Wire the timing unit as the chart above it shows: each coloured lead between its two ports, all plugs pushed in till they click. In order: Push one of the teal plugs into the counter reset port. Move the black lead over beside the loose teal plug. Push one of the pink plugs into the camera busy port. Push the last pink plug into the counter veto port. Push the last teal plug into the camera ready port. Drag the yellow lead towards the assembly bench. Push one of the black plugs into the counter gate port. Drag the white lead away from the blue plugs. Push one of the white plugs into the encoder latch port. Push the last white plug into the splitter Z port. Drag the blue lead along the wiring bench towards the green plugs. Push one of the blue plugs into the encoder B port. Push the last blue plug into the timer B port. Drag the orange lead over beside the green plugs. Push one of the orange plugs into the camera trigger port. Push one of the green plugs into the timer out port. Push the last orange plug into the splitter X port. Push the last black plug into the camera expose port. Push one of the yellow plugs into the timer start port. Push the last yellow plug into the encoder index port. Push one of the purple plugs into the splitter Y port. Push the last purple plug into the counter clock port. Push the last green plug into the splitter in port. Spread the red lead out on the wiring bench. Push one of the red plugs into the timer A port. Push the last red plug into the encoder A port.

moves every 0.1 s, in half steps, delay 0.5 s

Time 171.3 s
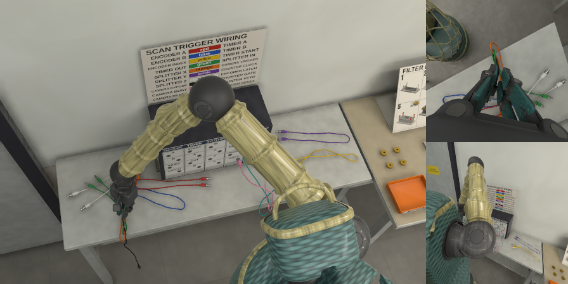C560 R432896407490598484413499550011e506743420

R503400484505468497500
R500400485504470499500
R500400487503472505500e552458499
R499400489501474509500e562460510
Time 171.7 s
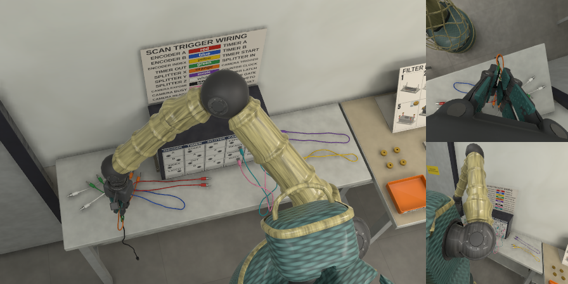C560 R433874402495599487406499533011e514729414

R500398494500478513500e567464514
R499398496499480516500e571468520
R497400495497482518500
R497400495497484518500
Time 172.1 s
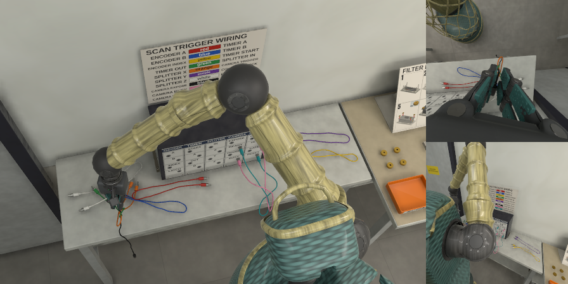C560 R433852398497600491401498510011e524717409

R499400496497486518500
R499400498494488519500e571488528
R499400498495490517500e566494531
R498400501495492515500e559492520
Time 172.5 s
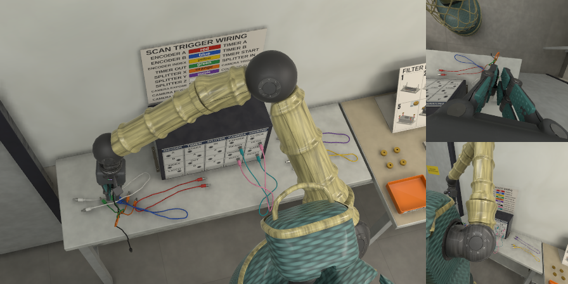C560 R433829396488599490401487493011e539708411

R498400499496494511500e551490511
R497400497499494510500e543490505
R499398498500496506500e533488495
R498400499e524488491
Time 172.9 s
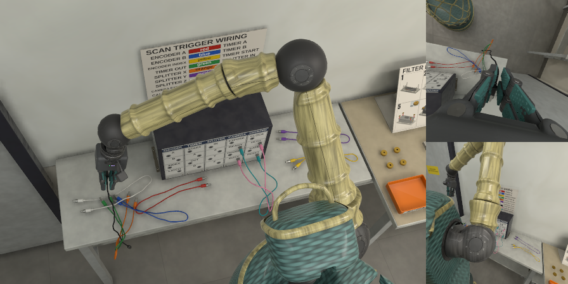C560 R433804395474595485406471483011e558703417

R498400501500498500500e517488486
R498404499e513488485
R499420498e508490486
R499440498e505492489
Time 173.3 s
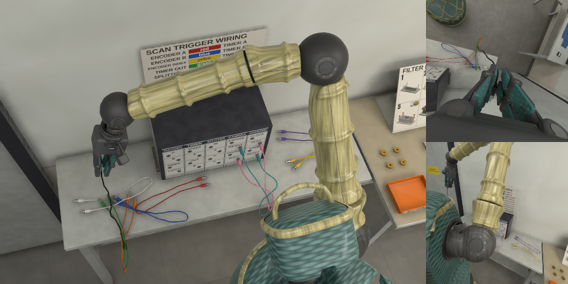C560 R433781395467593483409464479011e568700418

R498468499e502496494
Re501500498
hold
hold
